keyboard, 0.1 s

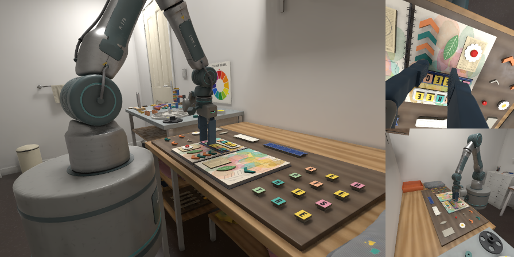R 29 248 864, -6 99 10, -47 -11 88, 46. Camera 319, -2 23 97, 100 7 0

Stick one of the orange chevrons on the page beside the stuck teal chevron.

> a10 f1 w21
